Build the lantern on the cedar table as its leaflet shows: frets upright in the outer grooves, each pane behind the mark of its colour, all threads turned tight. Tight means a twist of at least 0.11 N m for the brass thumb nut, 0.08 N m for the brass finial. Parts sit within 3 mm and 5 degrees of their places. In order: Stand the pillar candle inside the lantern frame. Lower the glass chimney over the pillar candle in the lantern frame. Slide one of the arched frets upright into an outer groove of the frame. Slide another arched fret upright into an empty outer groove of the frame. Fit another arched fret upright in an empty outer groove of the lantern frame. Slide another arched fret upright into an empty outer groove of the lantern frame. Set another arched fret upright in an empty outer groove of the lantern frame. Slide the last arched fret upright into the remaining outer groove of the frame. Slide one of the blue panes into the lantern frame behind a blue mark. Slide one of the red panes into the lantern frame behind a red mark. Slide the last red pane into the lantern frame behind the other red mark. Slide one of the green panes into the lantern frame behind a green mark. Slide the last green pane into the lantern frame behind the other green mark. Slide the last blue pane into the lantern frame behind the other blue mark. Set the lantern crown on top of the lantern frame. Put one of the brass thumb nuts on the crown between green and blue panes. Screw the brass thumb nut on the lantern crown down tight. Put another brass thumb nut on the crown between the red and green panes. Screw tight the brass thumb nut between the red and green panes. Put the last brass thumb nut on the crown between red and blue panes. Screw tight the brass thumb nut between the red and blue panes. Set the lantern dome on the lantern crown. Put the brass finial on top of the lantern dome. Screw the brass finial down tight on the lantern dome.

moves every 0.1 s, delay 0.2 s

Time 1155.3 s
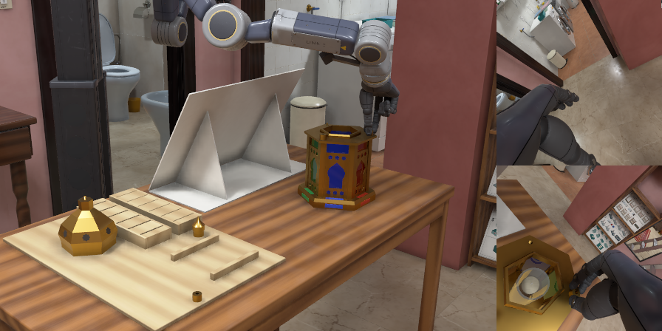C519 R572596586500600500553500585006t514535624i523556626m506557625r490540561l479540555e484545578 L478551789500600500452500412096t515512623i521394624m504394625r487393622l472396602e442559724

R499499502500552500500e470522527
R500499502500552499500t504518494m499491496r500501498l500501498e479516535
R500499502500553499500e489509542
R500499502499552500500e498503540
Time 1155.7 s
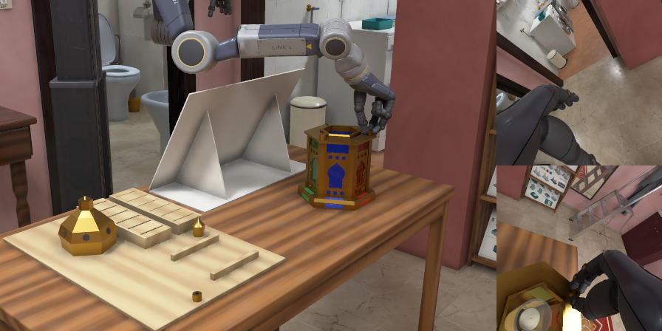C519 R572596586499600500597501523006t513535624i523555626m507558625r490540558l479541553e471555589 L478551789500600500452500412096t515512623i521394624m504394625r487393622l472396602e442559725

R500499501499549500500t506518494m500490496r499501499l500500499
R500499501499548500500
R500499501499551500500
R500499501500554500500t508518494m499488495r500501499
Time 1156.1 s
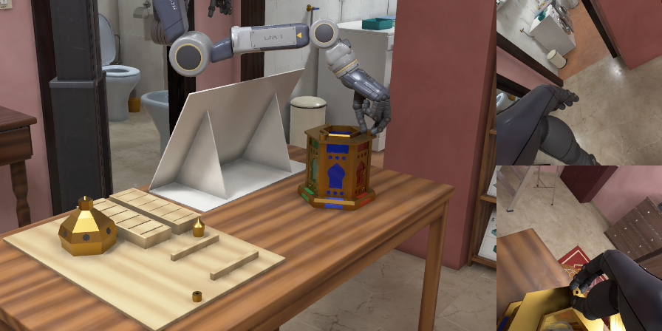C519 R572596586500600501587501450006t512536624i523555626m507558626r490542557l478542551e472555602 L478551789500600500452500412096t515512623i521394624m504394625r487393622l472396602e442559725

R500499500500555500500
R499499500499554501500
R498499500499547501500
R498499500500538500500t508518494i499495498m498486493
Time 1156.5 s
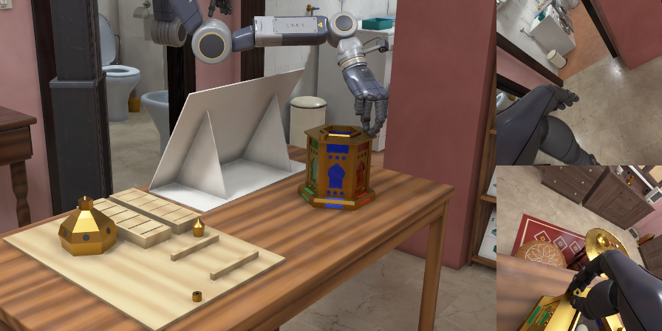C519 R573596586500600501525500403006t513536624i523553625m507560627r490542556l478542551e489544609 L478551789500600500452500412096t515512623i521394624m504394625r487393622l472396602e442559725

R497499499500528500500
R496499500500514501500t504515495i499498499m498484492
hold
hold
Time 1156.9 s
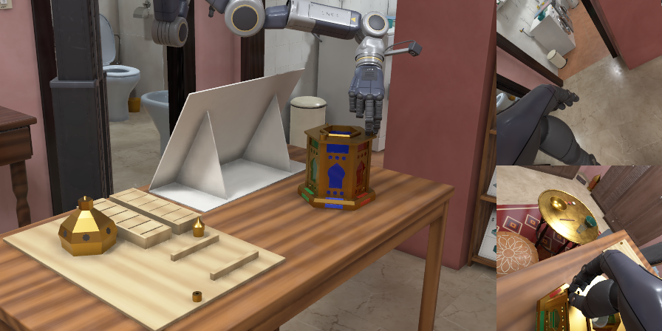C519 R573596586500600499475499403003t517538624i523551624m506561627r490543556l478542551e502531610 L478551789500600500452500412096t515512623i521394624m504394625r487393622l472396602e442559724

R495499500t502512496i500499499m500487494
R495498499501498500500t501504499i500499500m500495498
R495496499501493500500t500499500i500501500m500501500
R496494500500486501500t500498500i500502500m500502500
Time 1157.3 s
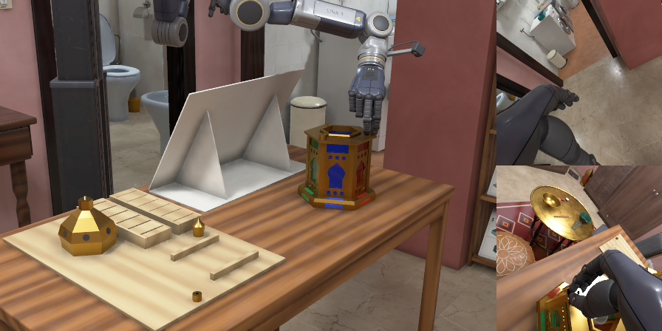C519 R573596586500600499475499403003t516538624i523551624m505561627r490543556l478542551e501532610 L478551789500600500452500412096t515512623i521394624m504394625r487393622l472396602e442559724

R496494500500473501500t500498500i500503500m500504500
R497495500500462500500t500497500i500504500m500505500
R498497500500456500500t499496500i500508501m500502500r500498503l500499501
R500499500500453500500i500507501m501499499r500498506l501498505
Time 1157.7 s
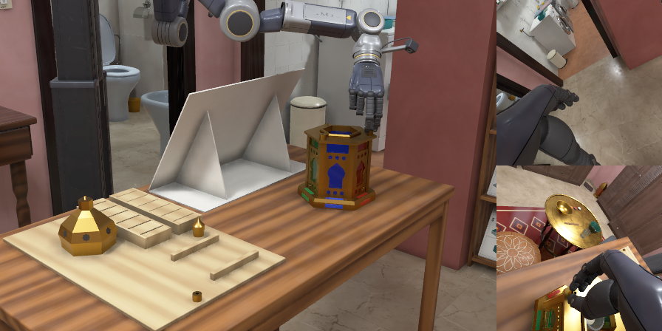C519 R572594586499600500504500400009t516535625i523554624m505564627r490543556l478542551e490544610 L478551789500600500452500412096t515512623i521394624m504394625r487393622l472396602e442559724

R499501499500451500500t499498500r500498506l500499504
R499502499500451500500i501503500m501498499r500500503l500499503
R499504499500459499500m500499499r500500502l500500502
R499505499501471499500r500500502
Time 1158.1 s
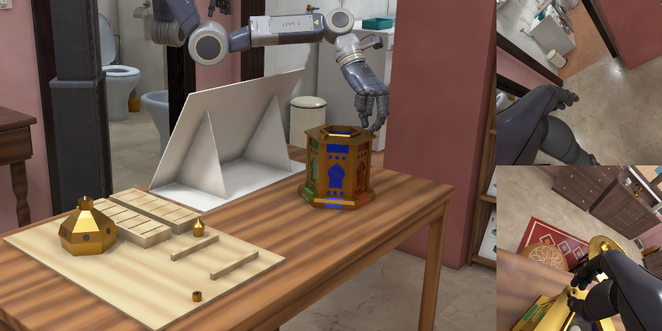C519 R572594586499600499568500427016t516532625i523561625m506564626r490540562l478540555e475554604 L478551789500600500452500412096t515512623i521394624m504394625r487393622l472396602e442559725

R499504499501483499500r500499503l501500502
Rr500500502
R499500500500499500500r500500502l500500502
Rt499499500l500500502
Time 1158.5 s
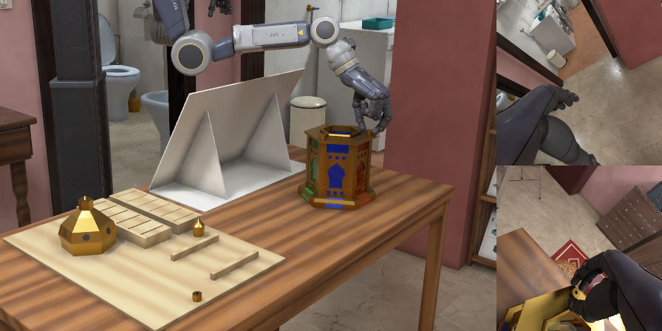C519 R572596586500600500591500458016t516532625i524563625m506563625r490540564l478540557e471556601 L478551789500600500452500412096t515512623i521394624m504394625r487393622l472396602e442559725

Rt499502500i500499500m500498500
Rt500505500i500496500m500495500
Rt500505500
Rt500505500i500496500m500499500
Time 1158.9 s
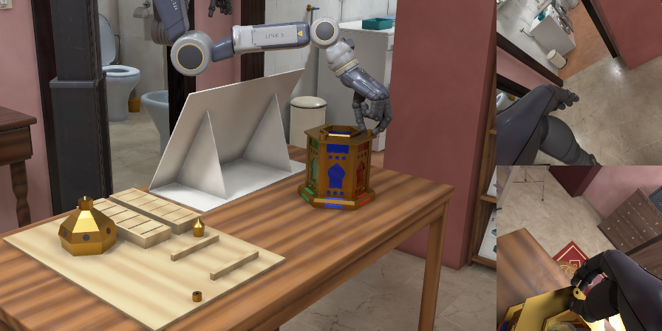C519 R572596586500600500591500458013t515533625i524562625m506561625r490540566l478540559e471556601 L478551789500600500452500412096t515512623i521394624m504394625r487393622l472396602e442559725

Rt500500499i500496500m500501499
Rt500500499i500496500
Ri500495500
Rt500501500i499500500
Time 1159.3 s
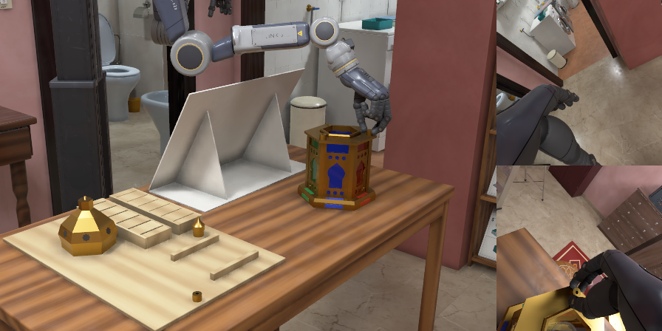C519 R572596586500600500591500457010t515534624i524557625m506562625r490540566l478540559e471556601 L478551789500600500452500412096t515512623i521394624m504394625r487393622l472396602e442559725

Rt501509498i499498499m500496499r500500499l501500499
Rt501512497i498497498m500495498r500500497l501500497
Rt501510497
R499499499500511500500t501510496i499495498m500495498r500500497
R500500499500527500500t501512496i499494498m500494498r500500497l500500498
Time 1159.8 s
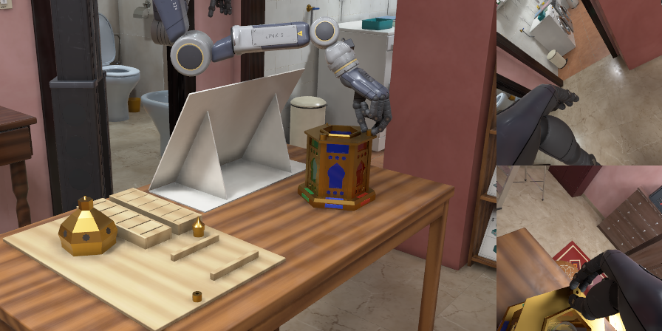C519 R572596586500600500591500457007t515536624i523556625m506561625r490540563l479540557e471556601 L478551789500600500452500412096t515512623i521394624m504394625r487393622l472396602e442559725

R500500499500541500500l500500498
R500499498500550500500t503513495r500500497l500501498
R499499497500553500500t504514495m499493497r500501497l500501498
R498500497500553500500t504512496m499492497l500501498
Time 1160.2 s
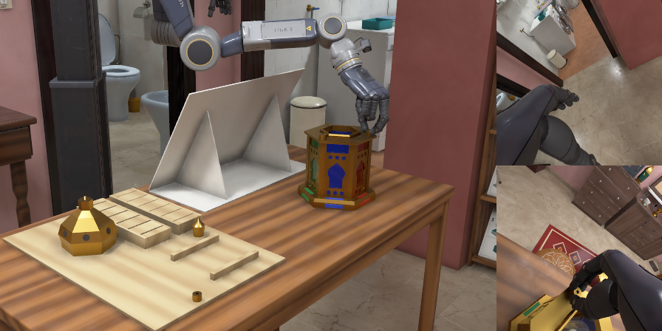C519 R573596587500600500555500416005t514537624i523554624m507561625r490540560l479540554e479552606 L478551790500600500452500412096t515512623i521394624m504394625r487393622l472396602e442559725

R498499497499548500500t504513496m499489496r500501498l500501498
R497499497499540500500t506515495m499488495r500501498l500501498
R496499496500530500500t507517494i500499500m499486494
R495499497501516500500t504516494m499485493r500501499
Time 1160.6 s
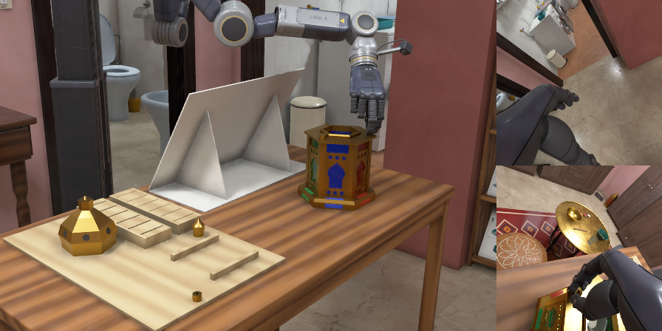C519 R574596587500600499488499401002t514539623i523550623m506563626r490541558l478541552e498536611 L478551790500600500452500412096t515512623i521394624m504394625r487393622l472396602e442559724

Rr499501499
Rt503516494
Rr499501499
Rt501510497m500491496r500501500
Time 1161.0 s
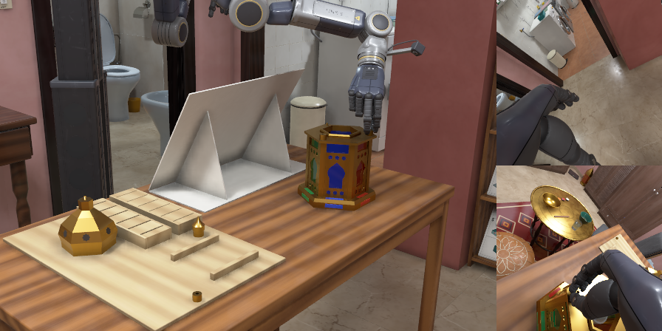C519 R573595586501600499474500403001t515539623i523549623m506562626r490542556l478542551e502531610 L478551789500600500452500412096t515512623i521394624m504394625r487393622l472396602e442559724

Rt500502500m500499500r501500500
R496501498501497501500t500499500i500501500m500502500
R497499498501490501500t500498500i500503500m500503500r500499500
R497498499500481501500t500497499i500504500m500504500
R497498500500469500500i500504500m500502500
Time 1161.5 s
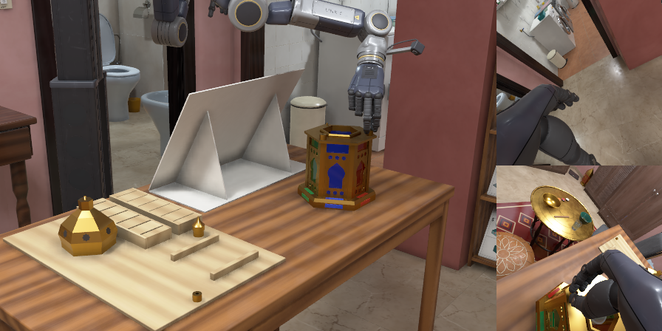C519 R573595586500600500477500403004t516537624i523550623m506562626r491542556l478542551e500533610 L478551789500600500452500412096t515512623i521394624m504394625r487393622l472396602e442559724

R498499500501461500500m500499500
R498502500500464500500i500502500r500500501
R499504500500473499500m500499500
R499504499500485499500t500499501i501504501r500500502l500499501
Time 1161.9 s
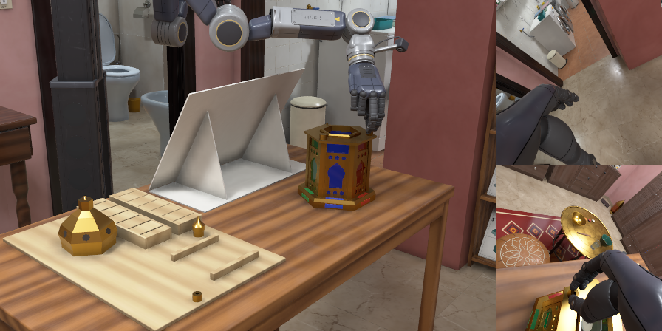C519 R572594586499600500524500403010t515534623i523554623m506564626r490542556l478542551e486547609 L478551789500600500452500412096t515512623i521394624m504394625r487393622l472396602e442559725

R499503499500494500500i501505501
Rl500500501
Rl500500501
Rt500499500i500501501r500500502l500500502
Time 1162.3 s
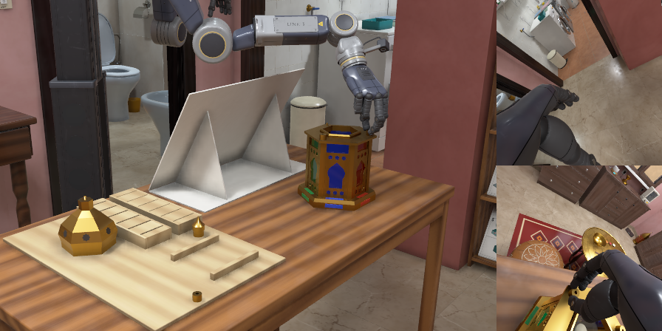C519 R572596586500600499543499410013t515533624i524559624m506564626r490541558l478541552e482550607 L478551789500600500452500412096t515512623i521394624m504394625r487393622l472396602e442559725

Ri500502501m500499500
Rt500498500l501498503
Rr500500502l501499503
Ri500501500
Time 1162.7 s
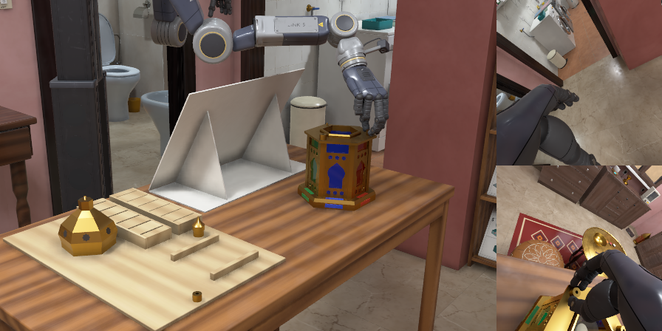C519 R572596586500600499543500410015t515532624i524561625m506563626r490541560l478540554e482550607 L478551789500600500452500412096t515512623i521394624m504394625r487393622l472396602e442559725

Rr500500502l500500502
Rr500500502l500500502
hold
Rt500504500i500496500m500494499r500499504l501499502
Rr500499503
Rt500504500
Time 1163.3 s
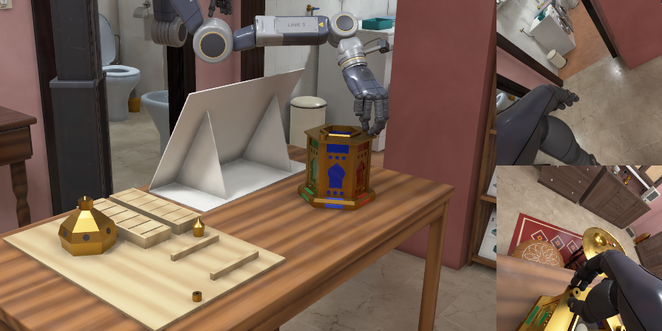C519 R573596586500600499543500409016t515531624i524562625m506563626r490541563l478540558e482550607 L478551789500600500452500412096t515512623i521394624m504394625r487393622l472396602e442559725

Rt500504500i500496500m500500499
R499499499t500499500m500501500
Ri500496501
Rt500505498i499499499m500497499
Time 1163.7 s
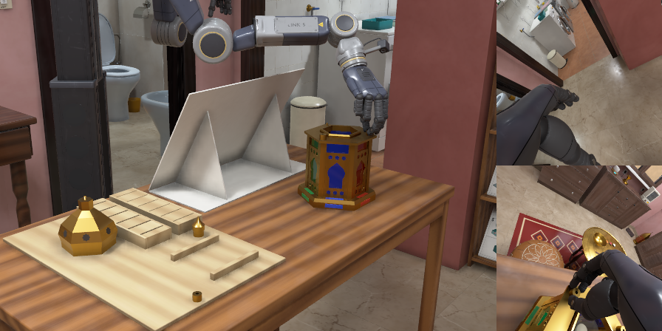C519 R573596586500600499543500409009t515534625i524557625m506560625r490540566l479539559e482550607 L478551789500600500452500412096t515512623i521394624m504394625r487393622l472396602e442559725

R499500499t501515495i498495497m500492497r500500498l500501498
Rt501517495i498494497r500500497l501500497
Rt501517495i499493498m500493497l501500497
R499499499500505500500t501517494i499492497m500492496r500500497l501500497
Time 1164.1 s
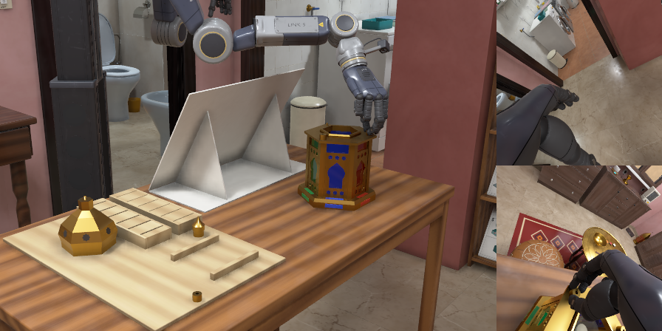C519 R573596586500600499543500409007t515536624i523556625m506559625r490540564l479539558e482550607 L478551789500600500452500412096t515512623i521394624m504394625r487393622l472396602e442559725

R499499498500516500500r500500497
R500500498500526500500l500500498
R500500498500534500500t502517494i498494497r500500497l500500498
R499499498500536500500t504520493i498494498m499491496l500500498
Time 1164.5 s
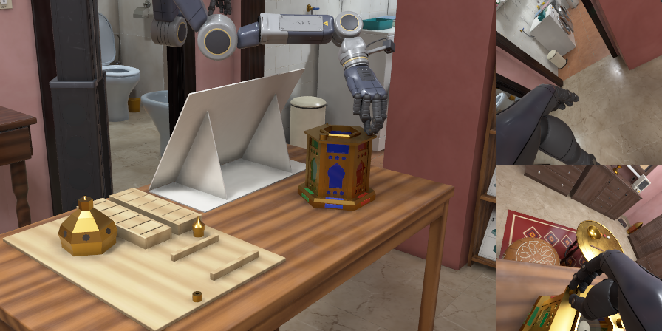C519 R573596586499600499522500402006t514536624i524555624m507559625r490540561l479539555e488546609 L478551789500600500452500412096t515512623i521394624m504394625r487393622l472396602e442559725

R499499497500532500500t506518493i498495498r500501497l500501498
R498499497500523499500
R497499497500511499500t510521492m499488494l500501499
Rt510524491i499495498m499486494r499501498l500501499
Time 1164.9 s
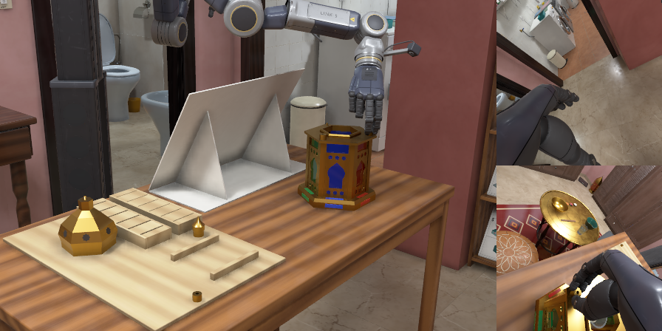C519 R573596586500600499477499403005t510536624i523553624m506560625r491541558l479540552e501532610 L478551790500600500452500412096t515512623i521394624m504394625r487393622l472396602e442559724

Rt510525490m499486493
Rt506524490r499501499l500501499
Rt502513495i499498499m500492496
Rt499501500i499500500m500499500r501500501l500500501
Rt499498500i500502500m500501500
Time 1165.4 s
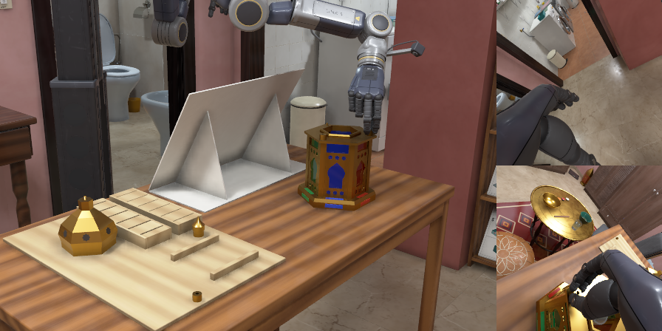C519 R573596586500600499474499403005t515536624i523553624m506561625r490542557l478541551e502531610 L478551790500600500452500412096t515512623i521394624m504394625r487393622l472396602e442559724

Rt500497500i500503500m500503500
Rt500497499i500504500m500504499
R497500499i500504501m500503500
Ri500503500m500501500
Rt500499500
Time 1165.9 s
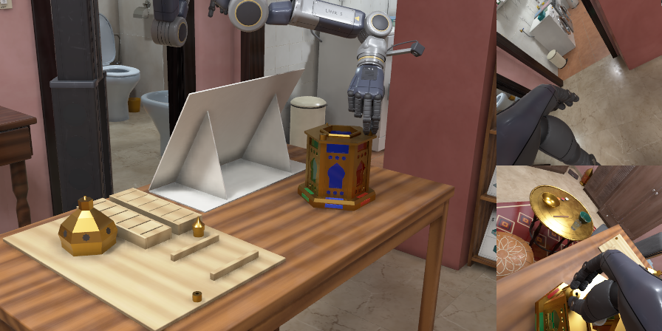C519 R573596585500600499474499403013t515532624i523557624m506564625r491542557l478541552e502531610 L478551789500600500452500412096t515512623i521394624m504394625r487393622l472396602e442559724

hold
hold
R498493499i500502501r499499502l500500502
R498481499t500499500i501503501r499499504
R498473500i501504501l501497503
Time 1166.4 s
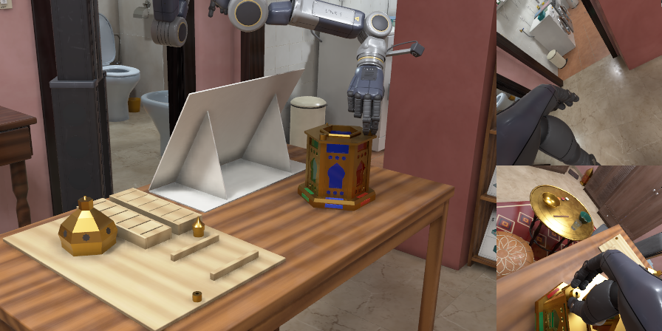C519 R573595585500600499474499403015t515531624i523559624m506564625r491541558l478541553e501532610 L478551789500600500452500412096t515512623i521394624m504394625r487393622l472396602e442559724

R499471500t500499501l501498503
R498478500i500502501r500500502l500499502
R499489499r500500502l500500502
Rr500500502
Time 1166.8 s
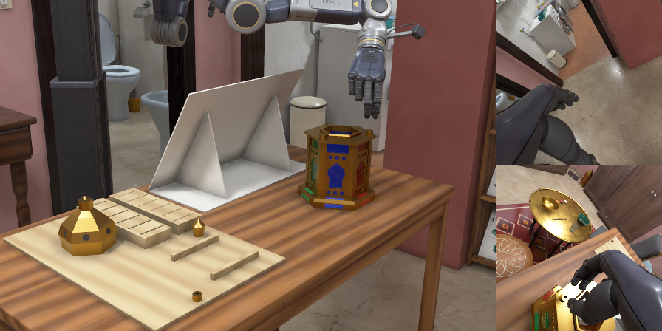C519 R573584586500600500474500403018t515530624i524563625m506564625r490541562l479539556e500533611 L478551789500600500452500412096t515512623i521394624m504394625r487393622l472396602e442559725

Rr500500502l501500502
Rr500500502
R498499499500501500500r500500502l500500502
R499498497
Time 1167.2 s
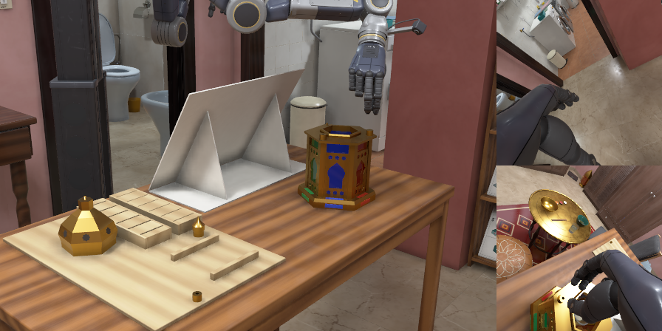C519 R573583586500600499475500403019t515530625i524563626m506564625r490541564l479539558e501532611 L478551789500600500452500412096t515512623i521394624m504394625r487393622l472396602e442559725

R501496494501501499500r500500501l500500501
R503493491501502497500
R504490487500503496500e502499488
R505487484500503495500e502500482
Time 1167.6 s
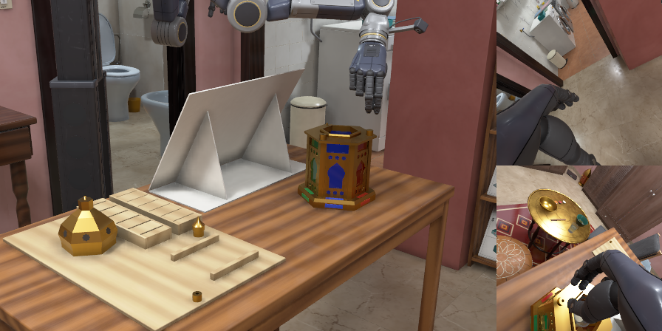C519 R574582584502600500472501404019t515530625i524563626m506564625r490541566l478539559e501532610 L478551789500600500452500412096t515512623i521394624m504394625r487393622l472396602e442559725

R505485482500503494500e502500480
R505484481501503494500e502500479
R505484480501502494500e502499476
R504484480501502494500e501499474
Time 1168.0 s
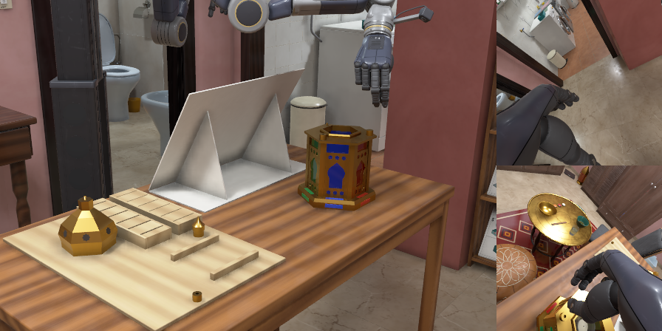C519 R577576577510600500468503405019t515530625i524563626m506564625r490541566l479539560e502532602 L478551789500600500452500412096t515512623i521394624m504394625r487393622l472396602e442559725

R502485482500501494500e499499472
R500487484500500495500e498499471
R497490485500500496500e497498470
R494493487500499498500e495498470
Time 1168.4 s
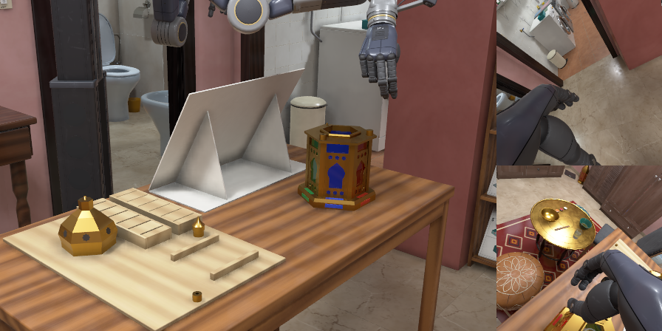C519 R579569569518598500467506406019t515530625i524563626m506564625r490541566l479539560e501532590 L478551789500600500452500412096t515512623i521394624m504394625r487393622l472396602e442559724

R491497490500498500500e494497471
R487501492500497501500e492498472
R484505494500497503500e491498473
R481510495501497504500e490498474
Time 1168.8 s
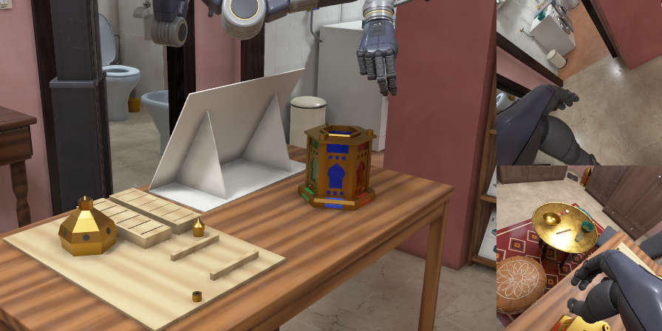C519 R576568565519598500470506405019t515530625i524563626m506564625r490541566l479539560e498532577 L478551789500600500452500412096t515512623i521394624m504394625r487393622l472396602e442559724

R479512496501497505500e490498476
R477513497500496506500e490497479
R477513498500497507500e491497482
R477513498500498507500e492497485
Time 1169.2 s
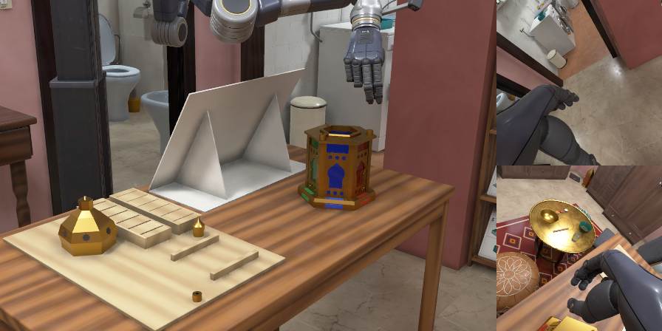C519 R567573563512599501474504404019t515530625i524563626m506564625r490541566l479539560e493531566 L478551789500600500452500412096t515512623i521394624m504394625r487393622l472396602e442559725

R479512498499498506500e493498487
R481510498499498505500e494498490
R485508498500498505500e495499493
R489506499e497499496
